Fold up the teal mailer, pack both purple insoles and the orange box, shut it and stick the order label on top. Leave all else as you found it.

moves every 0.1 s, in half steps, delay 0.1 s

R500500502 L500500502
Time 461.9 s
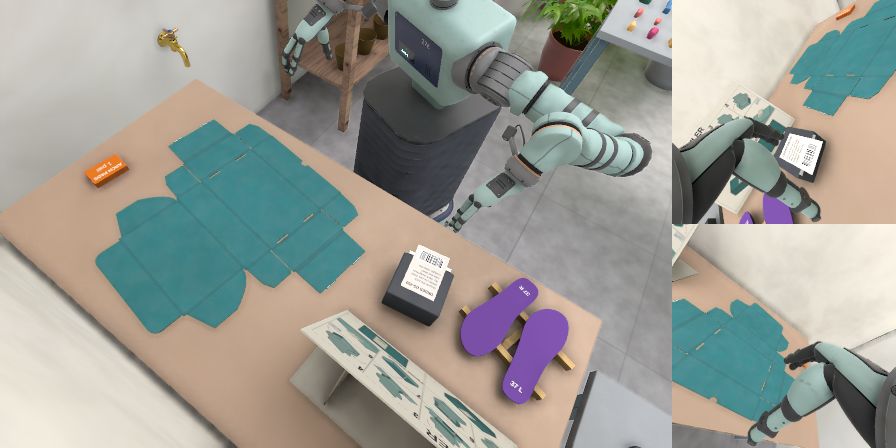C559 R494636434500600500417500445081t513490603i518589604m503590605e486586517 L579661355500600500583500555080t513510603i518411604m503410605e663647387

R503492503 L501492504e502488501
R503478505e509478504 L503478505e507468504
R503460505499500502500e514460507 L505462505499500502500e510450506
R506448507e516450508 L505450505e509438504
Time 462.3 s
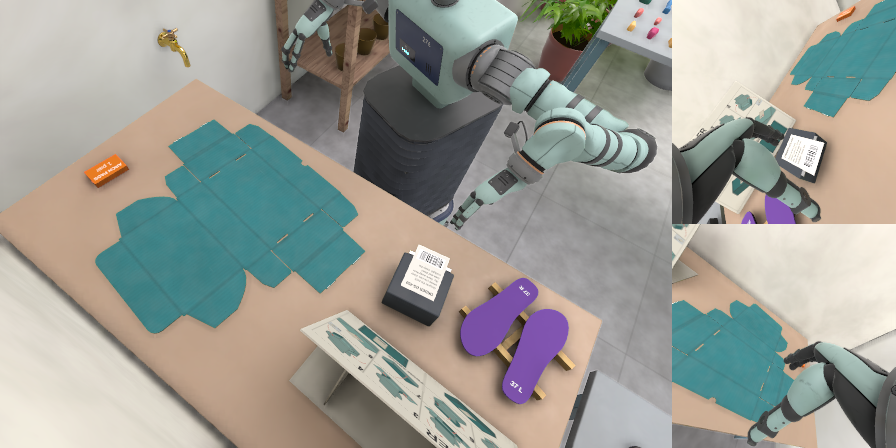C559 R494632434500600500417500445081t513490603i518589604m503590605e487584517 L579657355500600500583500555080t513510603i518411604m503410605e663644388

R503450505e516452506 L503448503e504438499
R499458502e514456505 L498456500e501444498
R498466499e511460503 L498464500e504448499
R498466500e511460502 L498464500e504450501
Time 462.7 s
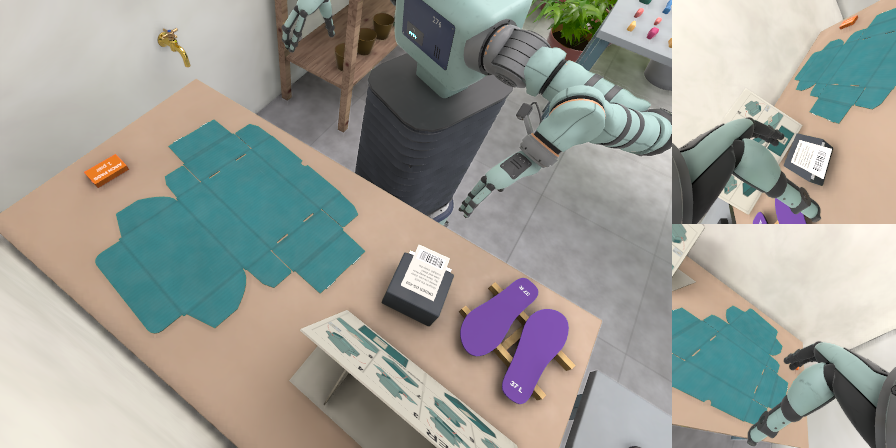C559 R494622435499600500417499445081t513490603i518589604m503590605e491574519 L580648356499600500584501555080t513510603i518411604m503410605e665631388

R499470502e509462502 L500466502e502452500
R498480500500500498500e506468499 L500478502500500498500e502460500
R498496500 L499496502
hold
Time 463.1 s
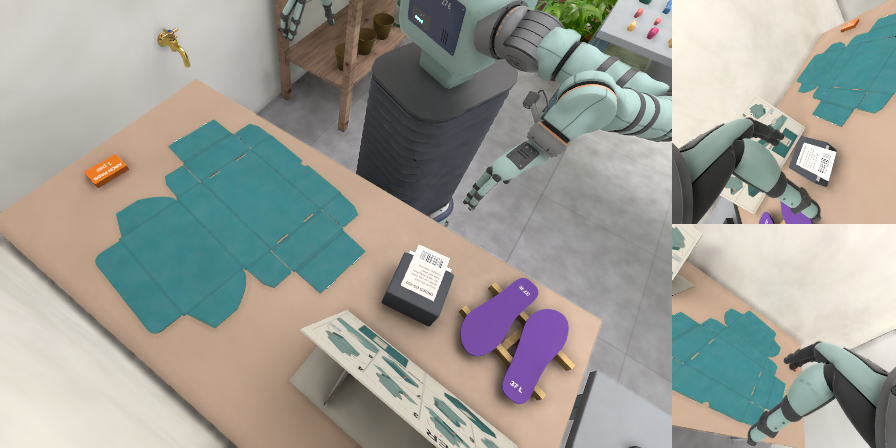C559 R494616434500600500417500445081t513490603i518589604m503590605e493565519 L579641355500600500583500555080t513510603i518411604m503410605e666621388

hold
hold
hold
hold
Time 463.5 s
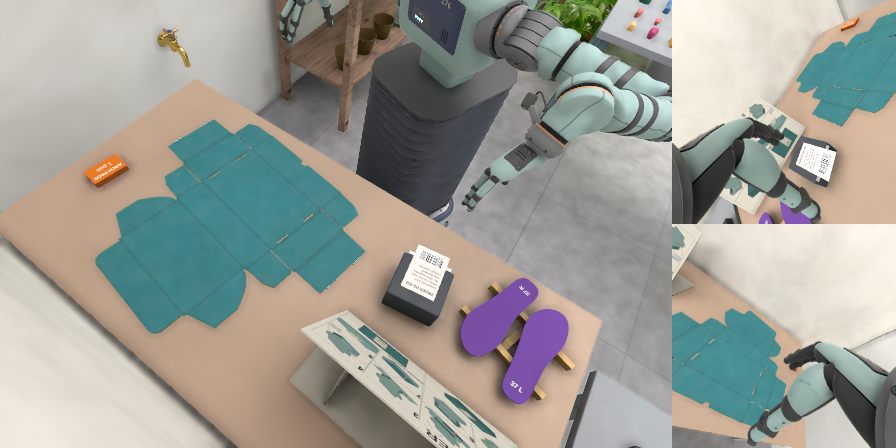C559 R493617434500600500417500445081t513490603i518589604m503590605e492565519 L579642355500600500583500555080t513510603i518411604m503410605e665621388

L500500500502502500500
L499506496502504501500e497512497
L498514492505506503500e494528493
L493522489507512504500e489534490
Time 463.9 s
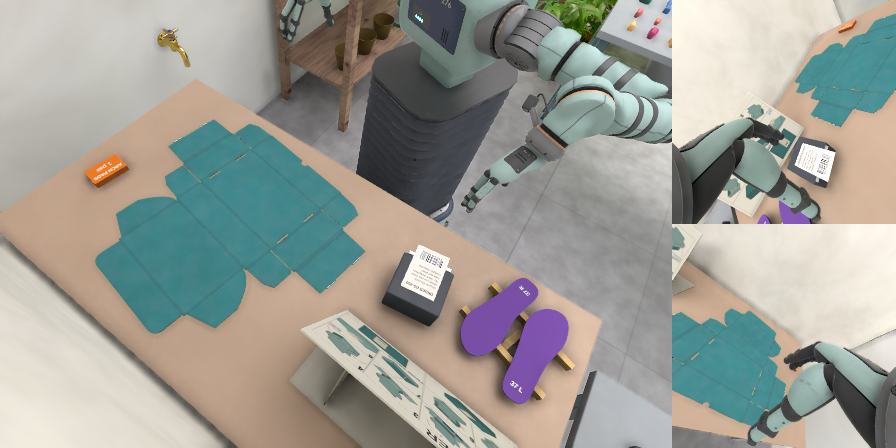C559 R494616434500600500417500445081t513490603i518589604m503590605e492565519 L579643354499600502585500553080t513510603i518411604m503410605e665622388

Re498504500 L487528489509518504500e482540486
L479536489510522506500e471550480
L465542492511528510500e464554478
L452548497511534510500e450560473
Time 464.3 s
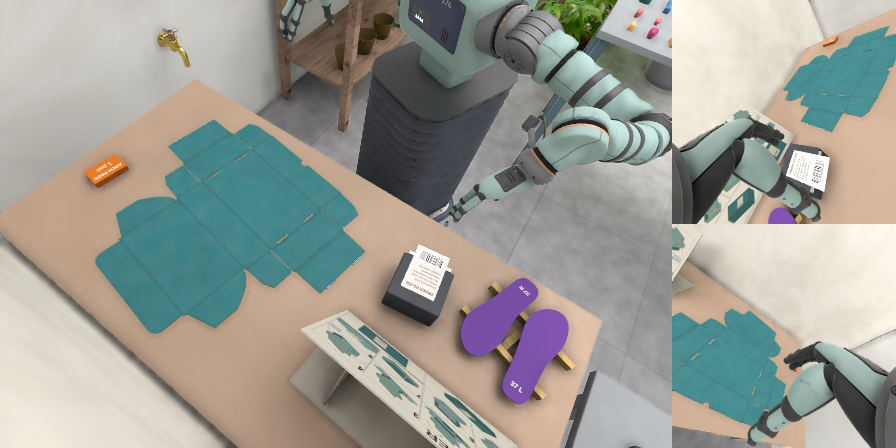C559 R494616434500600500417500445081t513490603i518589604m503590605e492565519 L576648352497600508590499543080t513510603i518411604m503410605e661631385

L435548503511540512500e437558468
L416546512509546512500e424554467
L403542524505552513500
L393534534502556516500
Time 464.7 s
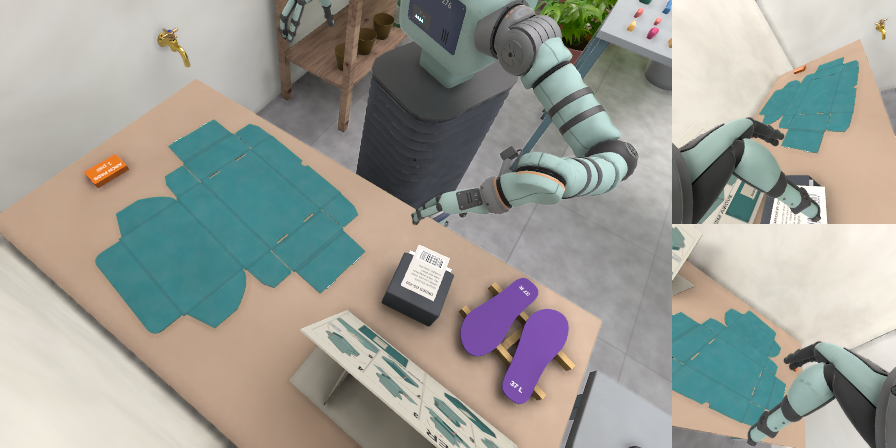C559 R494616434500600500417500445081t513490603i518589604m503590605e492565519 L561659353494598519599504514080t513510603i518411604m503410605e647643378

L387526542499558515500e393524468
L386514548496558515500e392506471
R501500504 L391506553491556514500e396496478
L400498555489552513500e399486483
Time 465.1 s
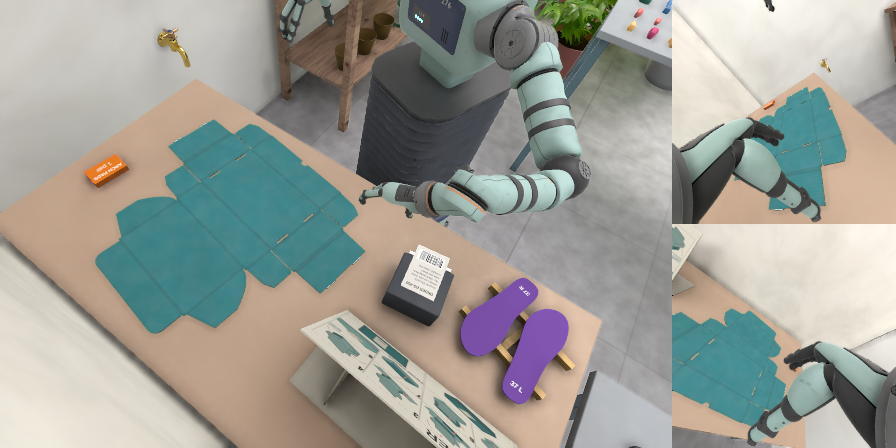C559 R494616434500600500417500445081t513490603i518589604m503590605e492565519 L534666363493597521592515465080t513510603i518411604m503410605e624648371

L410492555486548512500e406478488
L425490549486542510500e418474493
L440488539488534509500e434472498
L454488532489526507500e449474500
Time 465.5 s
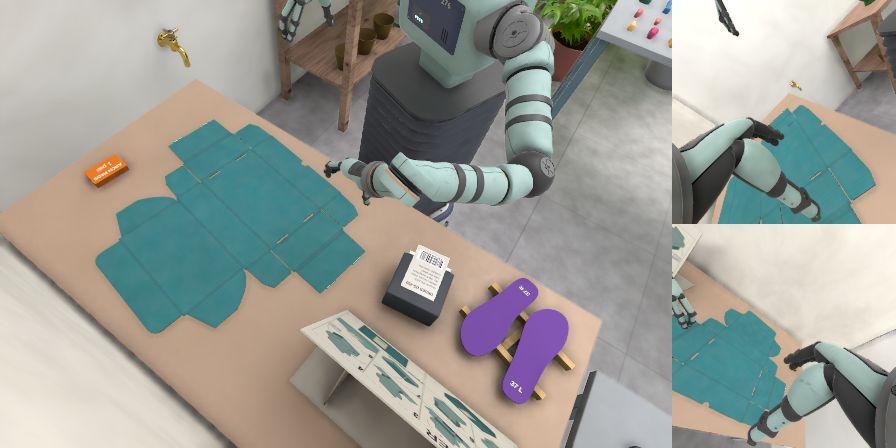C559 R494616434500600500417500445081t513490603i518589604m503590605e492565519 L515664373492599515573516434080t513510603i518411604m503410605e603643368

L469490524491518504500e463480501
L483494514495512503500e478488501
hold
hold
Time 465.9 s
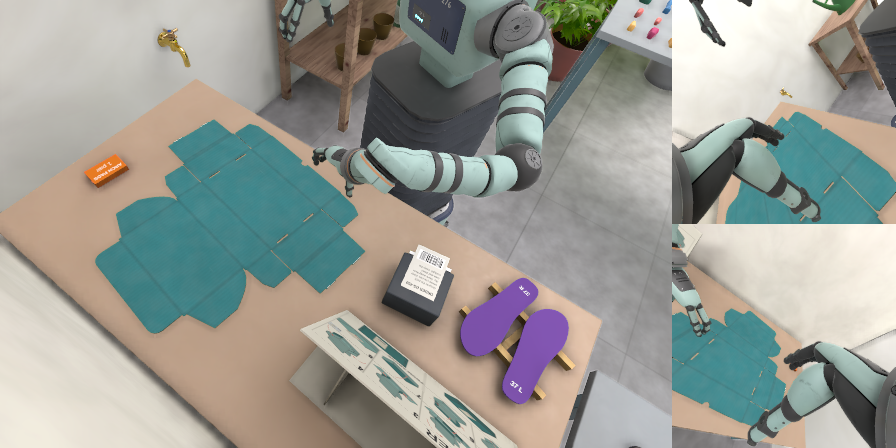C559 R494616434500600500417500445081t513490603i518589604m503590605e492565519 L509663377491599511564514424080t513510603i518411604m503410605e594639368

L500500502
hold
hold
hold
hold
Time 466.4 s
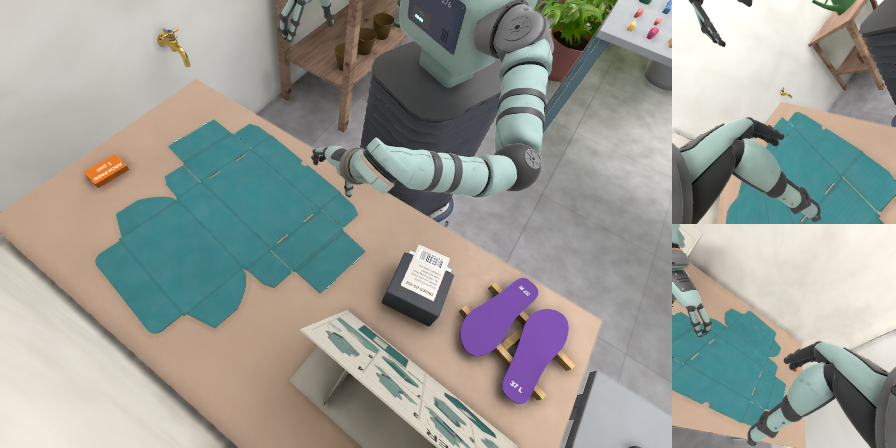C559 R494616434500600500417500445081t513490603i518589604m503590605e492565519 L508663377491599511563514424080t513510603i518411604m503410605e594639368

L505500503
hold
hold
hold
B502499501
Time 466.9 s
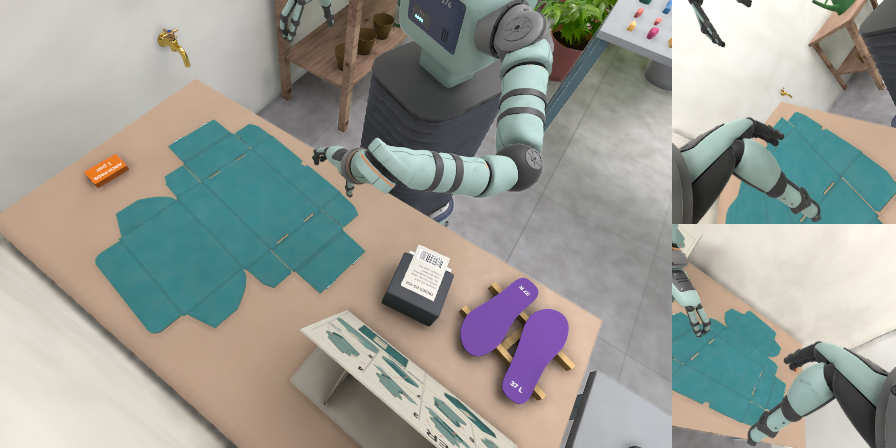C559 R494616434500600500417500445081t513490603i518589604m503590605e492565519 L509663378491599511564514424080t513510603i518411604m503410605e594639368

B510497507
L499500502 B522494515
B535490523
B545487529
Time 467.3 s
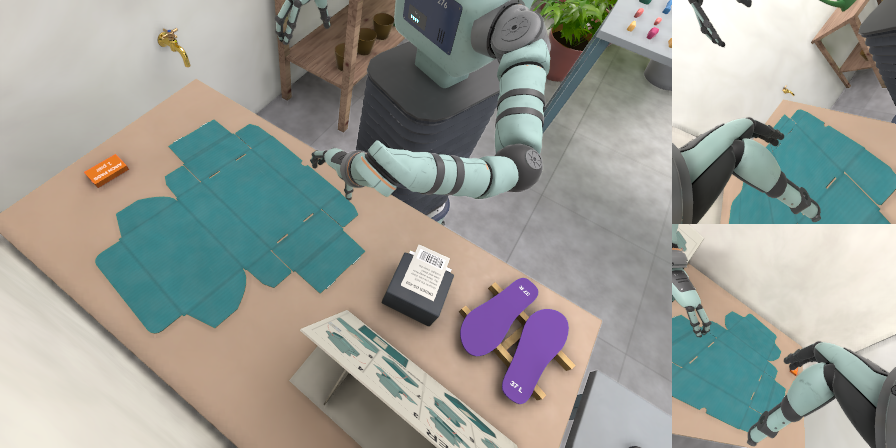C559 R491616429500600500418499442081t513490603i518589604m503590605e487565515 L507662374490599510566514426080t513510603i518411604m503410605e593639367

B552485533
B555485535
B554485535
B551486533
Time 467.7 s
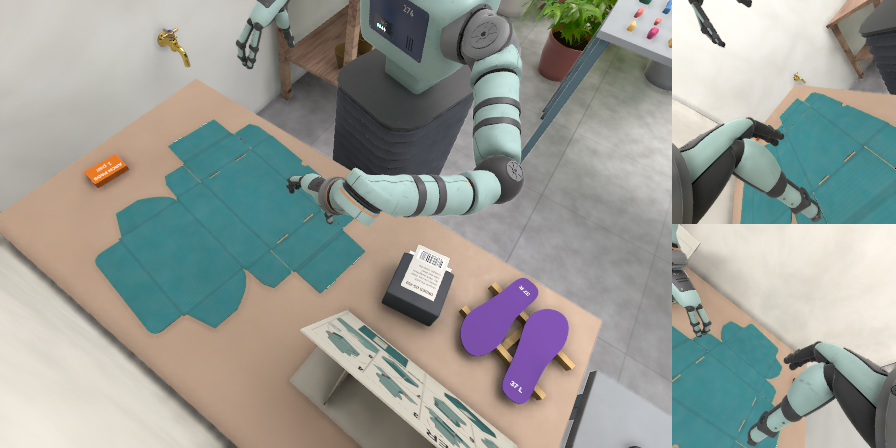C559 R474617411500600500425500434081t513490603i518589604m503590605e465565498 L496663357490599510573514433080t513510603i518411604m503410605e584639361

B544488529
B534491523
B522494514
B509497506
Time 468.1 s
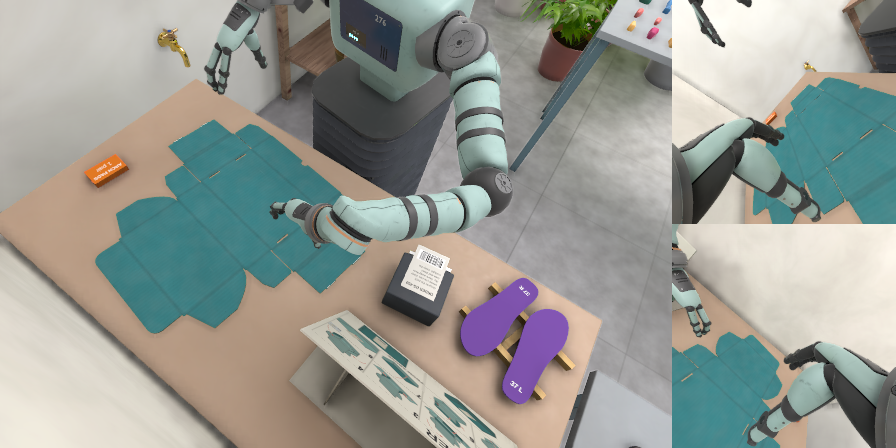C559 R464617397501600500430500429081t513490603i518589604m503590605e446565480 L491663345489599509578514439080t513510603i518411604m503410605e578639354

hold
hold
hold
hold
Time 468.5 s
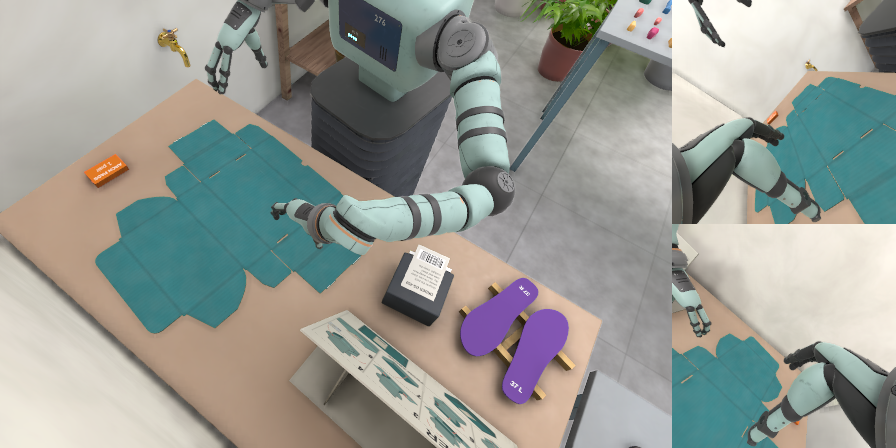C559 R465616396500600500431500428081t513490603i518589604m503590605e444565478 L492662344488599508579514440080t513510603i518411604m503410605e577639353

hold
hold
L503498503498500500500
L503498503
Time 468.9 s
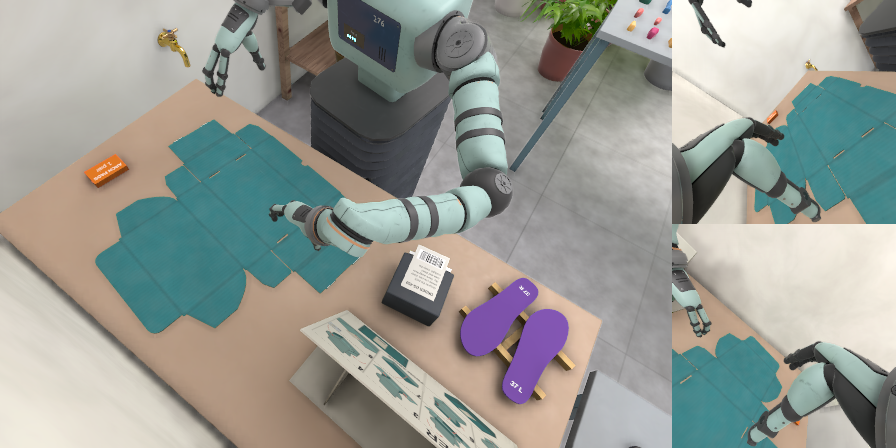C559 R464617395500600500431500428081t513490603i518589604m503590605e444565478 L491663344489599509579514440080t513510603i518411604m503410605e577639353

hold
hold
Li499500500m500506500
Li498500500m500528495
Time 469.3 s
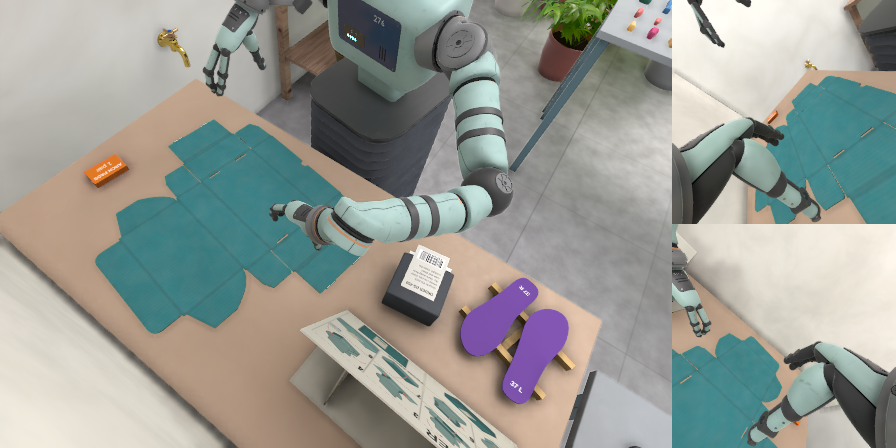C559 R464616395500600500431500428081t513490603i518589604m503590605e444565478 L491662344489599508579514440080t513510603i518411604m503410605e577639353

Li496500500m501547477
L500500502i496500500m501544463
Lm503525466
hold
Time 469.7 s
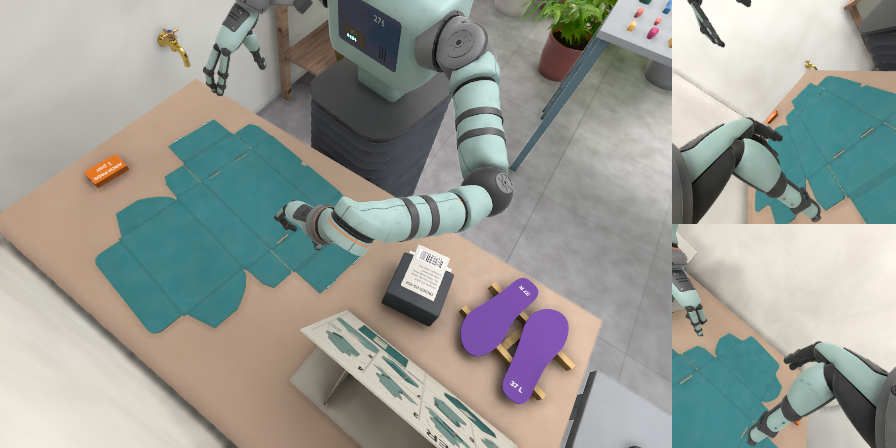C559 R464616395500600500431500428081t513490603i518589604m503590605e444565478 L491662344489599508579514440062t513510603i514411604m505460578e577639353

Lm500502492
Lm500500495
hold
Ri499500500m500494500 Lm500500498
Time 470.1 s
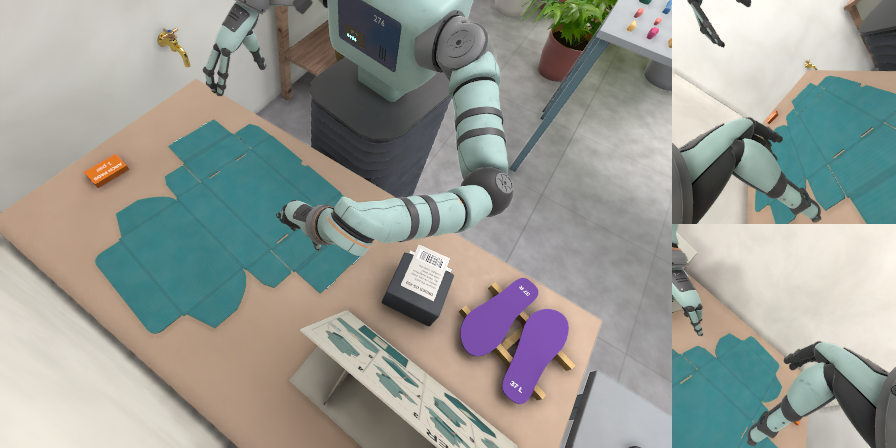C559 R464616395500600500431500428081t513490603i518589604m503590605e444565478 L491662344489599508579514440060t513511603i513412604m505464564e577639353

Ri497500500m500472495
Ri496500500m501453477
Ri496500500m502456463
Rm503475466
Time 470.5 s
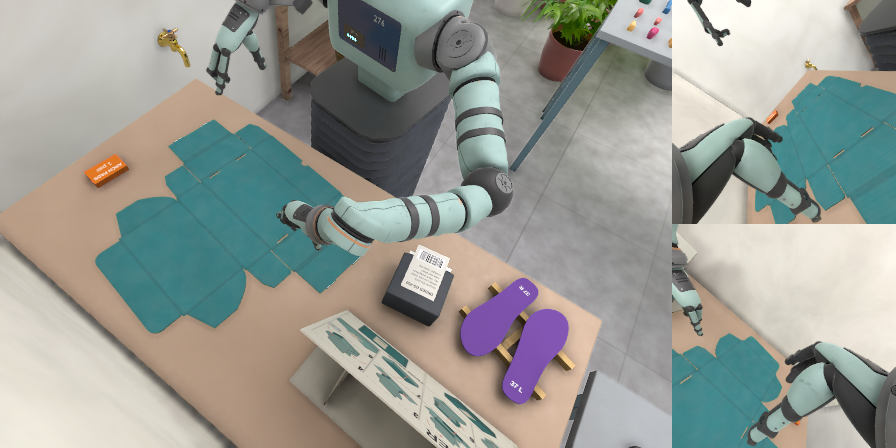C559 R464616395500600500431500428068t513490603i515589604m502552593e444565478 L491662344489599508579514440060t513511603i513412604m505463562e577639353

hold
Rm500498492
Rm500500495
hold
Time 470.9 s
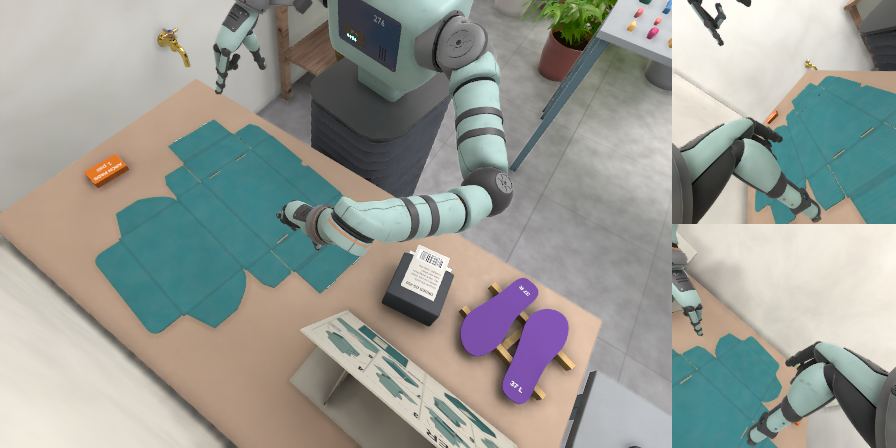C559 R464616395500600500431500428060t513489603i513588604m505537565e444565478 L491662344489599508579514440060t513511603i513412604m505463562e577639353

R505502503500500498500m500500498
R511506502500500492500
R519512502502500483500e493508498
R529518501502498473500e489512497
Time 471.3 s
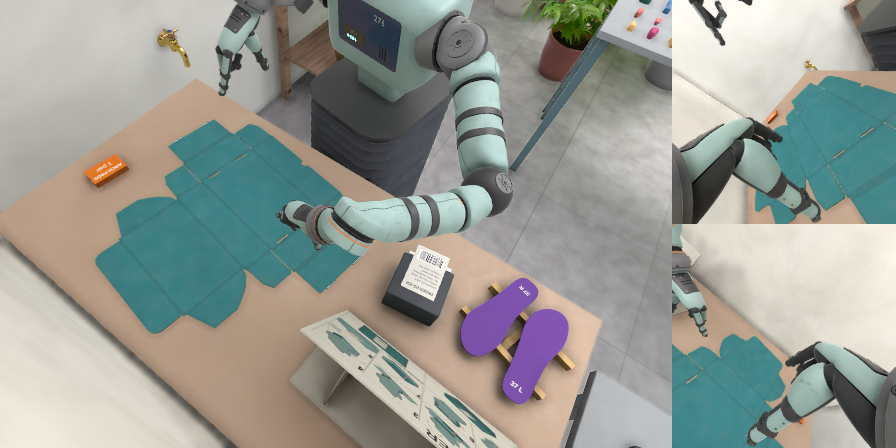C559 R466617395505600500431503428060t513489603i513588604m505537562e444566478 L491662344489599508579514440060t513511603i513412604m505463562e577639353

R542520502501498463500e485518496
R554518501501500454500e480524495
R562516501503504446500e478530493
R570506501503506436500e476532494
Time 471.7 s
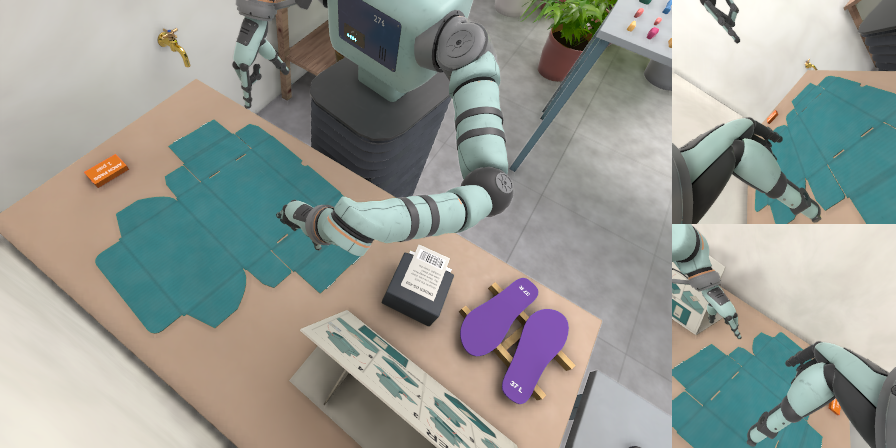C559 R477621395534594501435524428060t513489603i513588604m505537562e441569477 L491662344489599508579514440060t513511603i513412604m505463562e577639353

R578494498502508425500e472538494
R577478496504512417500e470542495
R572458493506518408500e466550496
R561438487509524401500e465556498
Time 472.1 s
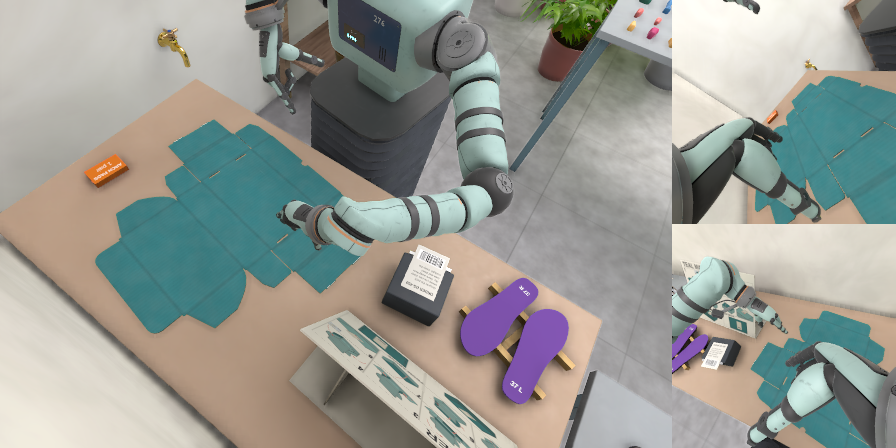C559 R495617393580560499454559434060t513489603i513588604m505537562e435577475 L491662344488599508579514440060t513511603i513412604m505463562e577639353

R540420480513528394500e467556500
R513406470518534387500e464564505
R478398462521540384500e465566509
R440402455529544382500e465572510
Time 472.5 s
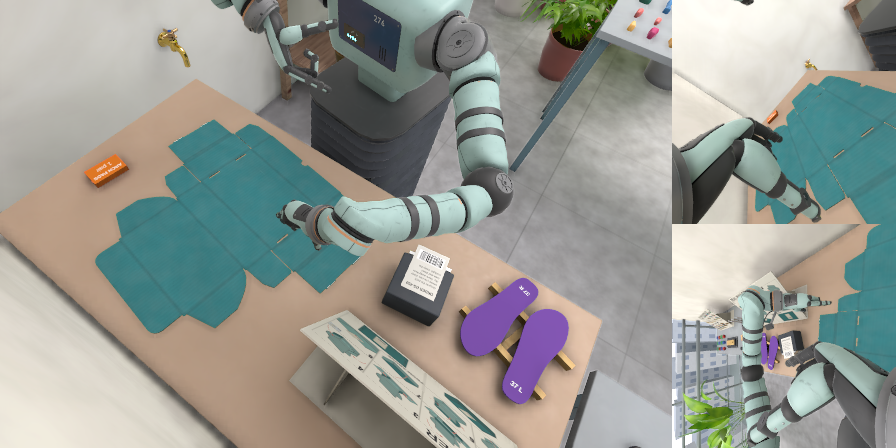C559 R502596387597486479501585448060t513489603i513588604m505537562e428588475 L491662344488599508579514440060t513511603i513412604m505463562e577639353

R403416449535546380500e468572514
R369442445540548377500e471572517
R341476448548548375500
R327516456555546378500
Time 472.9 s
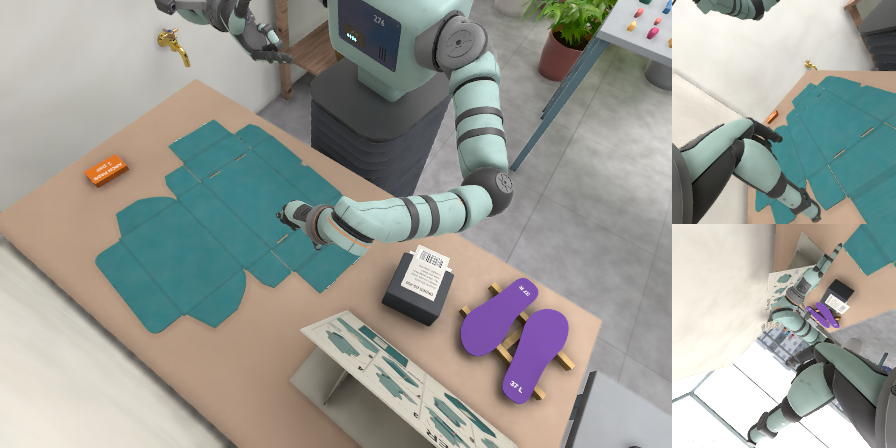C559 R477579374540431439559570459060t513489603i513588604m505537562e422602478 L491662344488599508579514440060t513511603i513412604m505463562e577639353

R324554469557544379500
R325590483560544383500e484570529
R331622500564546392500e487564532
R341646522569546401500e490558535
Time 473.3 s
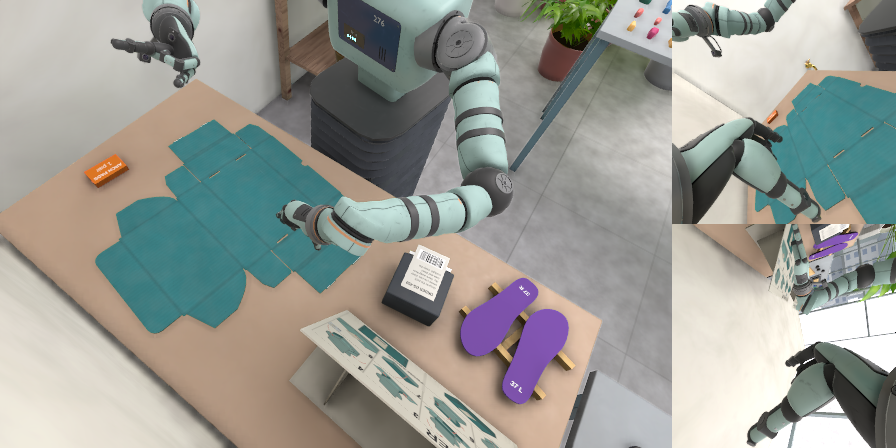C559 R435594367462465414587519454060t513489603i513588604m505537562e418617484 L491662344488599508579514440060t513511603i513412604m505463562e577639353

R360660544571544411500e492550537
R389662568573538418500e494540536
R422652585570528425500e494536536
R455636595565520431500e496530536
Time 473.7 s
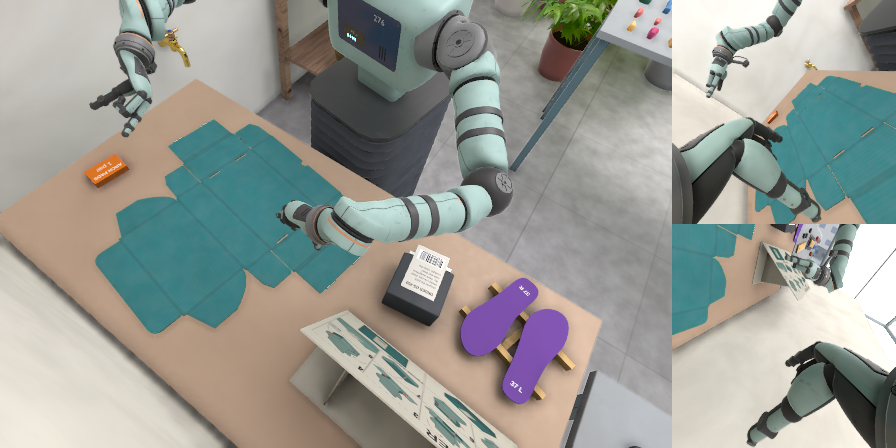C559 R407631379440543433573496432060t513489603i513588604m505537562e416628493 L491662344489599508579514440060t513511603i513412604m505463562e577639353

R481616599561512436500e498526533
R497590599553504440500e499522531
R509570597546498445500e500522527
R513552589538496452500e502518524
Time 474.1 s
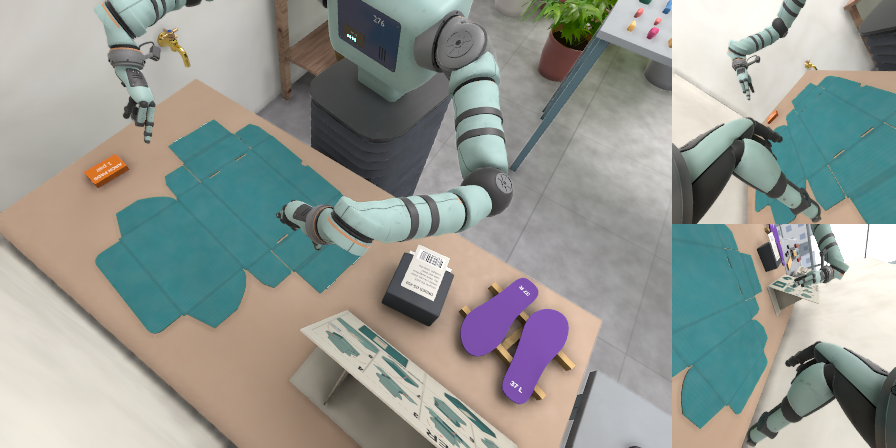C559 R405656401469588464566493425060t513489603i513588604m505537562e415635501 L491662344489599508579514440060t513511603i513412604m505463562e577639353

R517536578531494459500e501514522
R517524568524492465500e500508516
R514518558520490471500e501510514
R509510547515492478500e502508510
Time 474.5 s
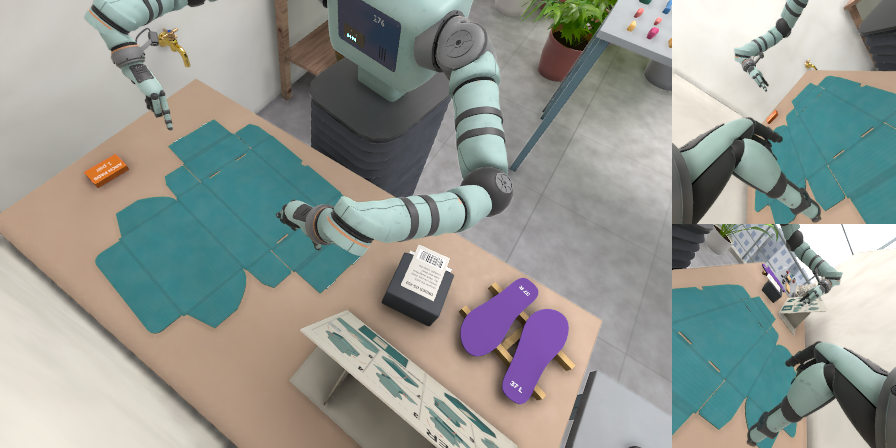C559 R409663418498599483567489427060t513489603i513588604m505537562e416638507 L491662344489599508579514440060t513511603i513412604m505463562e577639353

R509506535510494483500e501506506
R506504523506496490500e501504504
R503502514503498495500
hold
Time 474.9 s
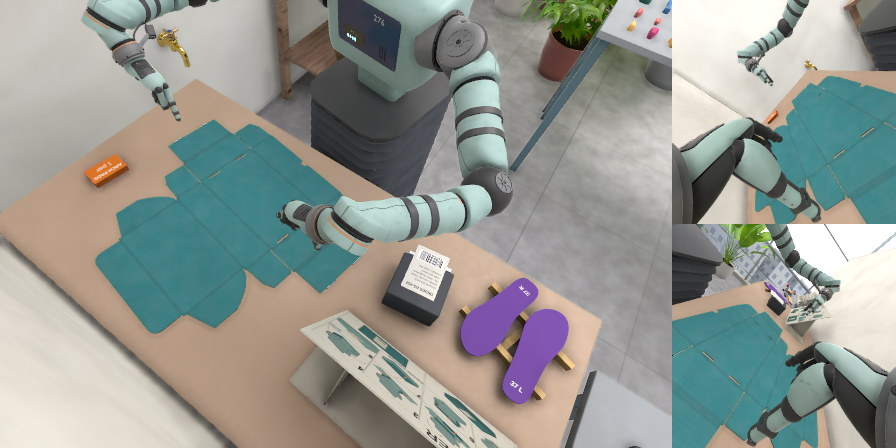C559 R411665425509599489568486428060t513489603i513588604m505537562e416640509 L491662344489599508579514440060t513511603i513412604m505463562e577639353

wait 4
R502500501
hold
hold
R499512494t500501501i500498501 L480542495500504500500t500499501i500502501
R495526487t500507501i500493500 L460582487500508500500t500493501i500507500
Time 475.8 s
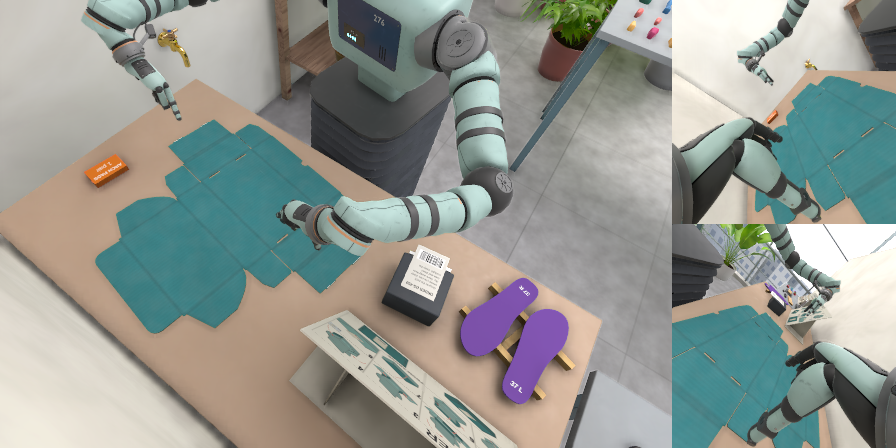C559 R411665425510599490569486429060t513489603i513588604m505537562e416640509 L491662344489599508579514440060t513511603i513412604m505463562e577639353

R491532482t500510499i500488494 L451596483500510500500t500490499i500512494
R491530482t500512494i500488489 L453590485500510500500t500488494i500512489
R494528483i500490487 L471560493i500511487
R494528483i500497494 L489526498498502500500i500503494
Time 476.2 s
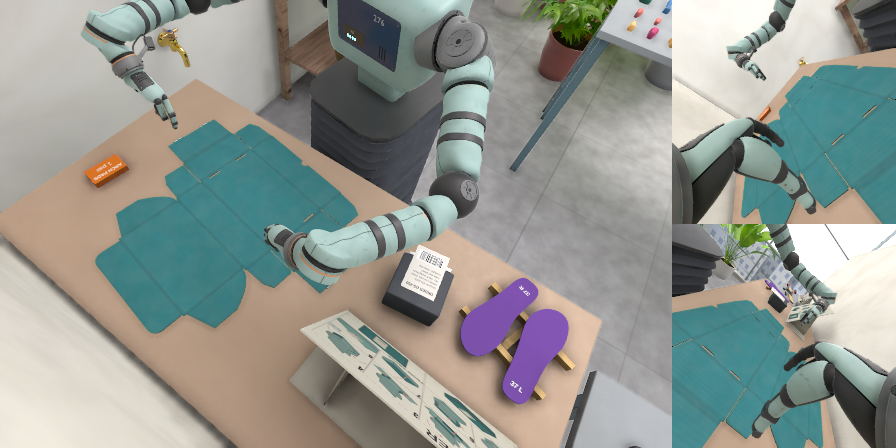C559 R409671421510599490569486429046t512498602i513574600m505537562e417643505 L481681340490599510574514434045t512503602i513426600m505463562e563647357

R494528483t497499492i500497496 Lt497501492i500503496
R494530483
R494530483t499500488 Lt499500488
R494530483t499502493 Lt499498493
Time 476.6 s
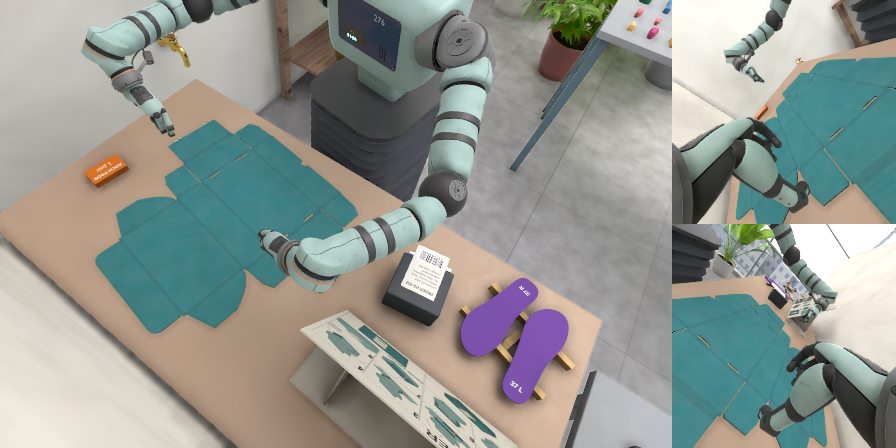C559 R407677418510599490569486429033t514507601i513569592m505537562e418645500 L480685340489599509573514434033t514493601i513431592m505463562e560648358

R494530483t500504495 Lt500496495
R494528483t500503501i500496499m500500499 Lt500497501i500504499m500500499
R496516491t500499500i500501500m499500500 Lt500501500i499500500m501500500
R500504498t500500499i500501500m500500501 Lt500500499i500499500m500500501
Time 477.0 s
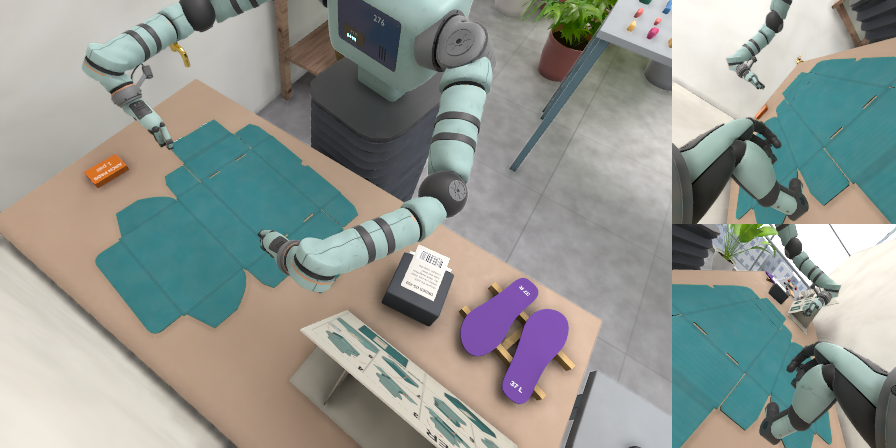C559 R405684413510599490569486429030t513510592i513568591m505537562e420648494 L480685340489599509574514434029t513490592i513432591m505463562e560648358

Rm500500501 Lm500500501
Li500499500
R502508501 L500508502
R504546501 L500546502
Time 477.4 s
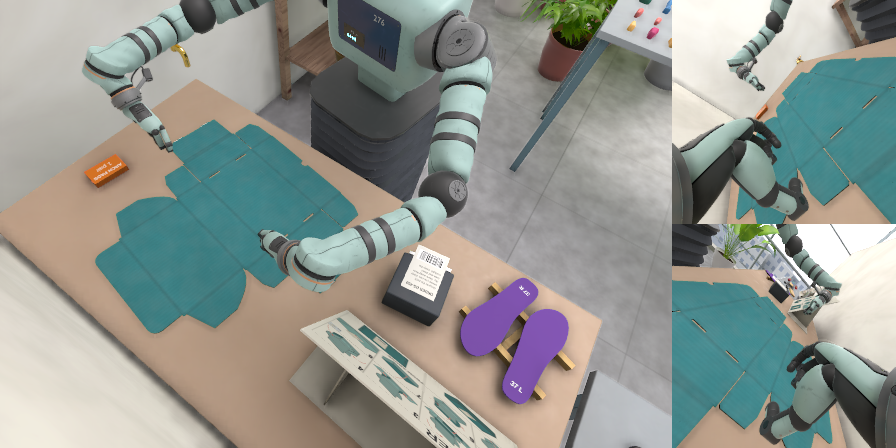C559 R405685413510599490569486429030t513510591i513568591m505537563e420648493 L480685340489599509574514434030t513490591i513432591m505463563e560648358

R506584501 L501586504
R506602501 L499604504
R506600501 L499600504
R505578503 L501576504
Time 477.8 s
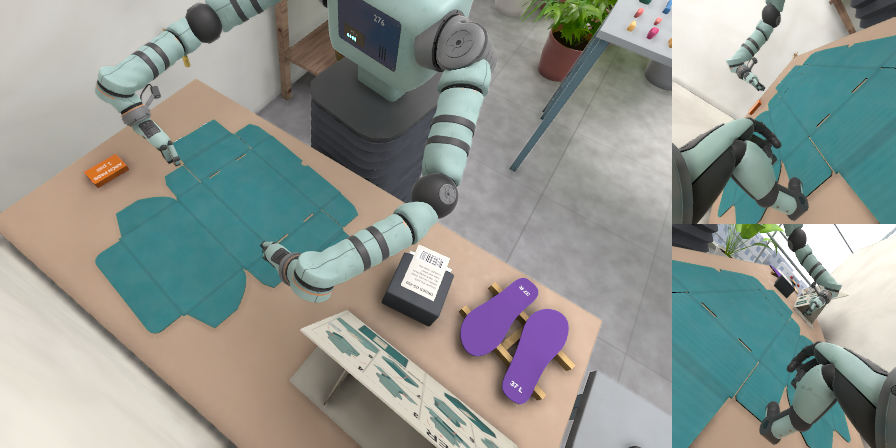C559 R406700412510599490569486429030t513510591i513568591m505537563e424655491 L480700340489599510573514434030t513490591i513432591m505463563e557654361

R502548501 L501546504
R502522501 L501522504
hold
L500508500500502498500
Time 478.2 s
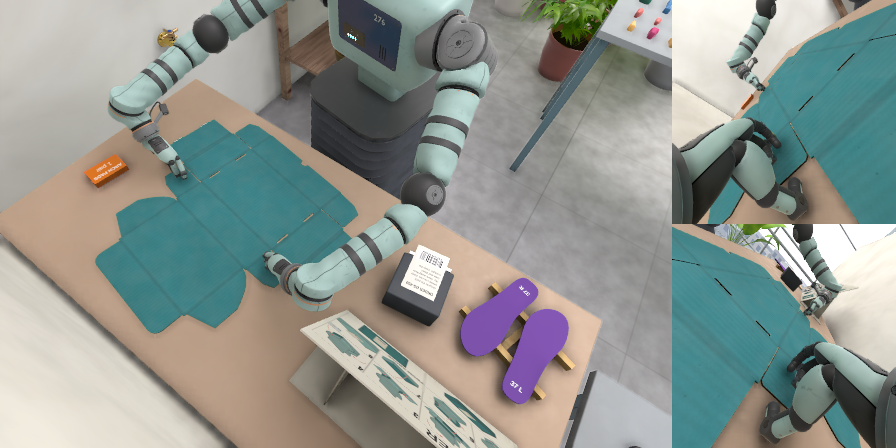C559 R406711412509599489569486429030t513510591i513568591m505537563e427659488 L480711341489599509573514434029t512490591i513432591m505463563e554658364

L500508500
hold
R504508499 L500508502
R507506494 L495506505
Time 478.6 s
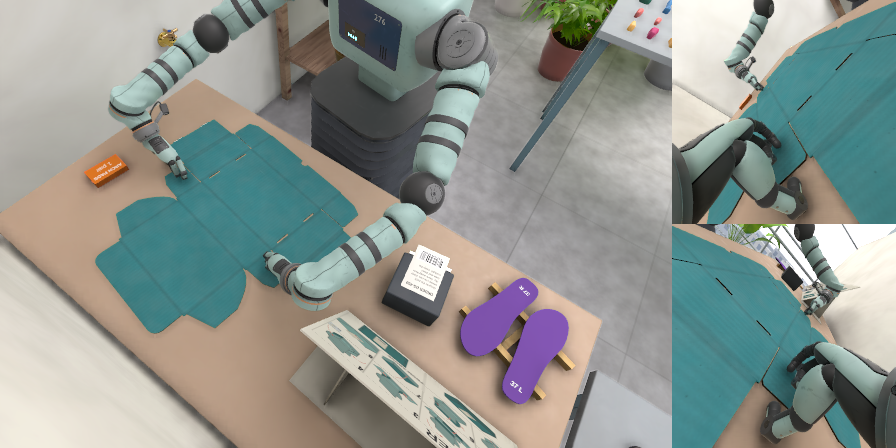C559 R406711412509599490569487428030t513510591i513568591m505537563e427659488 L480711341490599508573513433029t513489591i513432591m505463563e553658364

R512502491 L490502511
R517502486 L485502516502500501500
R517502486 L484502518
R513502493
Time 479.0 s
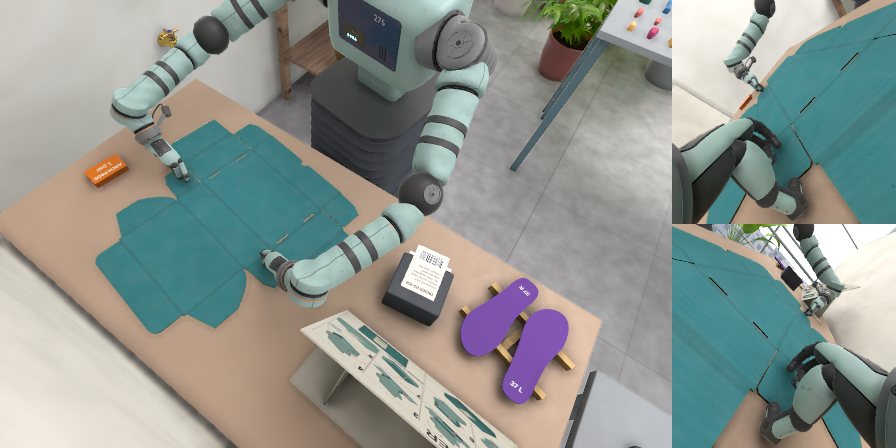C559 R408711410509599490569487428030t513510591i513568591m505537563e427659487 L478711342490599509573513433029t513490591i513432591m505463563e553658364

R509504496500500498500 L494504510
hold
Rt501503499 Lt501497499
R505504497 Lt501496499
R505498497502500501500t501504499 L496498507500500498500
R507490496506500507500t501504499 L496492507494500493500t501495499
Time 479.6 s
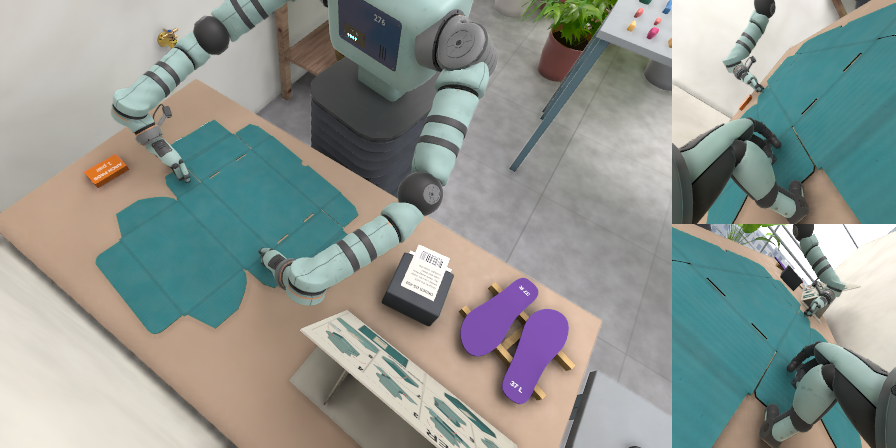C559 R409711410509599490568487428033t513508591i513568591m505537563e427659487 L477711343490599509573513433032t513493591i513432591m505463563e553658365

R509482496511500510500t501505499 L494482508489500490500
R511474495513500513500t500505498 L493472512487500487500t500495498
R514470490516500517500t499506498 L491470514483500481500t499494498
R515470486519500520500 L487472515483500480500
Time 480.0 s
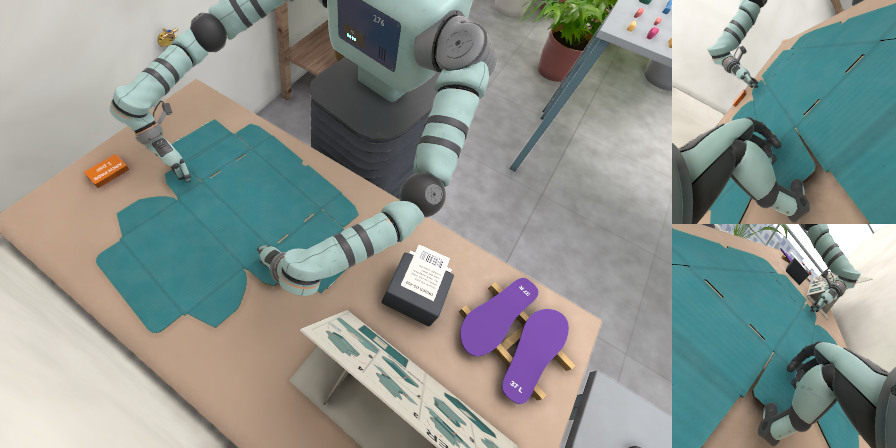C559 R409708410501600498569498428033t514508592i513568591m505537563e426657488 L477708343498600501574502432032t514492592i513432591m505463563e554656363

R519472483521500520500t498506497 L482472519482500478500t499494497
R519474485518500516500t498506497 L484474518483500481500
R502478501502500500500t498507497 L500480502500500498500t498493497
R482490519484500483500t498506497 L520492483516500517500t498494497
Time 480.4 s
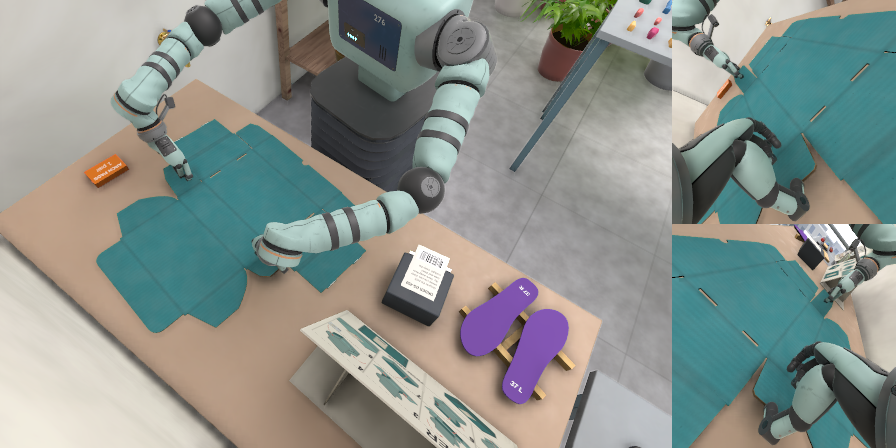C559 R411701408487598513568519429031t514509591i513568591m505537563e424651484 L475701345514598487573481434030t514491591i513432591m505463563e550650361

R472526527476500477500t499501499 L530526472523500525500t499498498
R479556524473500476500t500496501 L526556479523500527500t500503501
R499548504473500476500 L504548499523500527500t500505501
R519520485476500477500 L482520519523500525500t500505501
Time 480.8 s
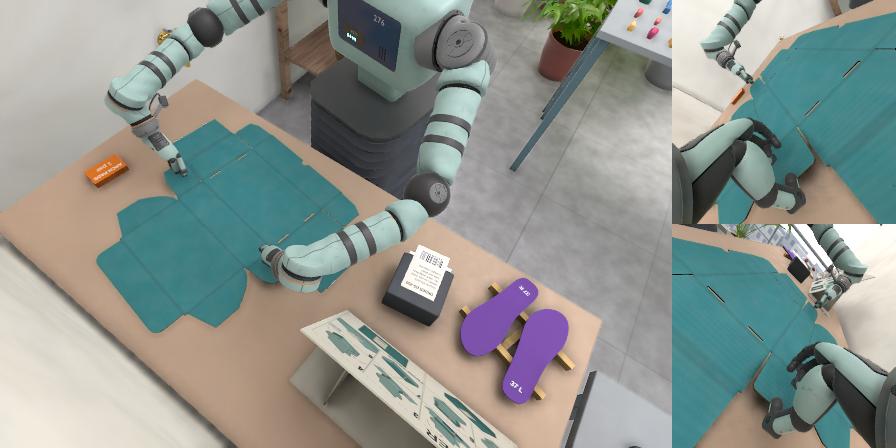C559 R407705411500600501569500428026t512515589i513568591m505537563e425656489 L479705341501600500574499432024t512485589i513432591m505463563e555656362

R526486479482500484500 L478486526517500519500
R526464479489500490500t500499500e495496503 L479462524509500512500e507496494
R526452479e490486500 L479452526503500503500e506486490
R529452474502500501500 L474452529500500498500
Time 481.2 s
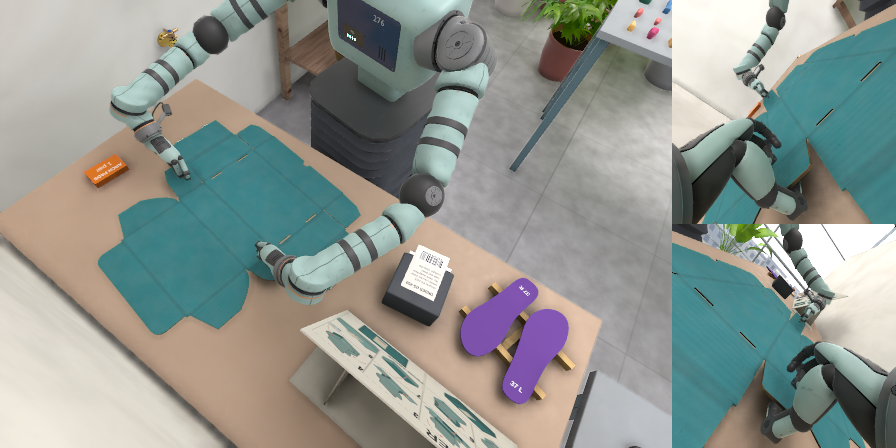C559 R412705407515598484567478429030t513511591i513568591m505537563e427659489 L474705346484598515572522434029t513490591i513432591m505463563e554658364

R536460469505500505500 L467460533497500497500
R540472463 L462472540495500495500
R544484461503500503500 L457484543495500495500t501500500
R545496458505500505500t501500500 L455496544497500495500
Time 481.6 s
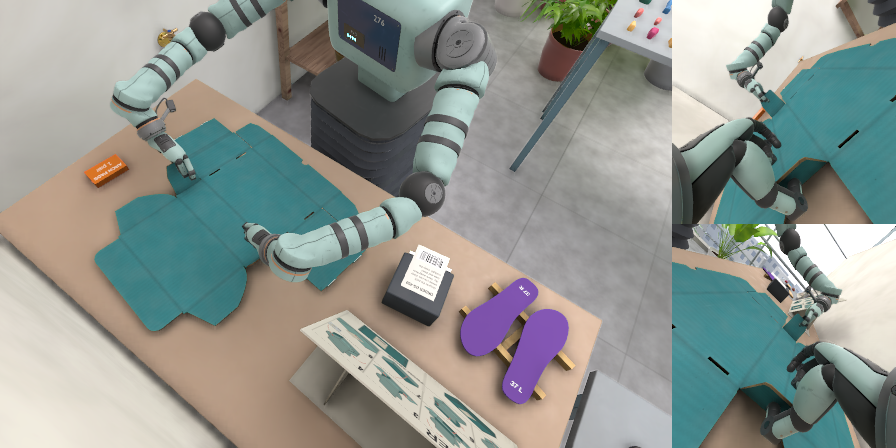C559 R419696400513598486568481429030t513510591i513568591m505537563e426656486 L467697353486598513572519434030t513490591i513432591m505463563e552655363

R546510460505500505500 L459512543497500495500
R544524462503500505500 L460524540495500495500
R538536468503500505500 L466534537495500497500
R531542474505500505500 L473542531495500497500
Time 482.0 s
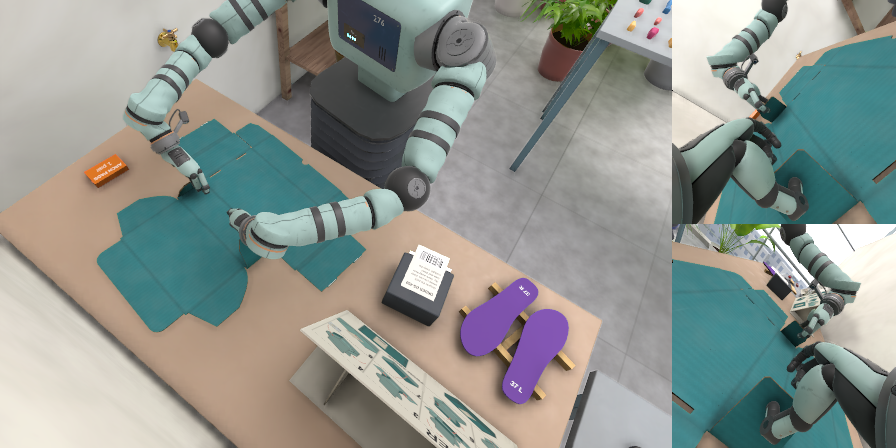C559 R427697392510599490568485428030t513510591i513568591m505537563e429656479 L459698361490599510573514433030t513490591i513432591m505463563e544655366

R522544480 L480546521495500497500t500499500
R516544488503500503500 L487544513495500497500
R507528496 L494528510497500497500t499499500
R504510499500500502500 L499510504t499500500
